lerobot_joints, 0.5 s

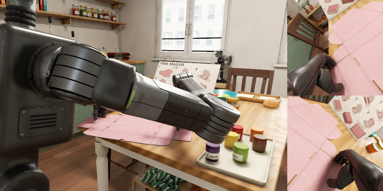R joints 73 36 -62 88 56 -74 25, 599 -165 20, -14 -6 -99, 93 34 -16, 61, tips 15 9 124, 22 86 125, 4 85 125, -12 85 122, -27 87 109. L joints 64 48 -62 121 43 -98 80, 468 204 21, -15 -6 -99, -93 -34 16, 60, tips 15 -10 125, 20 -86 125, 4 -85 125, -12 -85 122, -27 -87 109. Torso joints 180. Base. Camera -186 -553 353, 78 58 -22, 60 -80 1
{"right_j1.pos": 72.8, "right_j2.pos": 35.8, "right_j3.pos": -61.8, "right_j4.pos": 87.7, "right_j5.pos": 55.9, "right_j6.pos": -74.4, "right_j7.pos": 25.0, "right_grip.pos": 64, "right_thumb_x.pos": 14.6, "right_thumb_y.pos": 9.3, "right_thumb_z.pos": 124.3, "right_index_x.pos": 21.5, "right_index_y.pos": 86.2, "right_index_z.pos": 125.3, "right_middle_x.pos": 4.0, "right_middle_y.pos": 84.8, "right_middle_z.pos": 125.0, "right_ring_x.pos": -12.4, "right_ring_y.pos": 85.1, "right_ring_z.pos": 121.7, "right_little_x.pos": -27.5, "right_little_y.pos": 87.2, "right_little_z.pos": 109.0, "left_j1.pos": 64.3, "left_j2.pos": 48.2, "left_j3.pos": -61.7, "left_j4.pos": 121.3, "left_j5.pos": 42.6, "left_j6.pos": -98.2, "left_j7.pos": 80.2, "left_grip.pos": 63, "left_thumb_x.pos": 14.5, "left_thumb_y.pos": -9.9, "left_thumb_z.pos": 124.8, "left_index_x.pos": 20.4, "left_index_y.pos": -86.1, "left_index_z.pos": 125.3, "left_middle_x.pos": 4.0, "left_middle_y.pos": -84.5, "left_middle_z.pos": 125.3, "left_ring_x.pos": -12.4, "left_ring_y.pos": -85.4, "left_ring_z.pos": 121.6, "left_little_x.pos": -27.5, "left_little_y.pos": -87.2, "left_little_z.pos": 109.1, "t1.pos": 180.1, "forward.pos": 0.0, "left.pos": 0.0, "turn_left.pos": 0.0}

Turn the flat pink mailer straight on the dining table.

{"right_j1.pos": 68.4, "right_j2.pos": 45.0, "right_j3.pos": -61.9, "right_j4.pos": 105.5, "right_j5.pos": 52.1, "right_j6.pos": -80.3, "right_j7.pos": 42.9, "right_grip.pos": 61, "right_thumb_x.pos": 14.7, "right_thumb_y.pos": 9.2, "right_thumb_z.pos": 124.3, "right_index_x.pos": 21.5, "right_index_y.pos": 81.2, "right_index_z.pos": 125.3, "right_middle_x.pos": 4.1, "right_middle_y.pos": 84.3, "right_middle_z.pos": 125.3, "right_ring_x.pos": -12.4, "right_ring_y.pos": 84.4, "right_ring_z.pos": 121.7, "right_little_x.pos": -27.5, "right_little_y.pos": 87.3, "right_little_z.pos": 109.0, "left_j1.pos": 64.1, "left_j2.pos": 50.2, "left_j3.pos": -61.8, "left_j4.pos": 121.9, "left_j5.pos": 44.8, "left_j6.pos": -92.7, "left_j7.pos": 71.3, "left_grip.pos": 62, "left_thumb_x.pos": 14.7, "left_thumb_y.pos": -9.7, "left_thumb_z.pos": 124.8, "left_index_x.pos": 22.4, "left_index_y.pos": -83.2, "left_index_z.pos": 126.1, "left_middle_x.pos": 4.1, "left_middle_y.pos": -84.5, "left_middle_z.pos": 125.4, "left_ring_x.pos": -12.5, "left_ring_y.pos": -85.2, "left_ring_z.pos": 121.6, "left_little_x.pos": -27.5, "left_little_y.pos": -87.2, "left_little_z.pos": 109.0, "t1.pos": 179.4, "forward.pos": 0.0, "left.pos": 0.0, "turn_left.pos": 0.0}
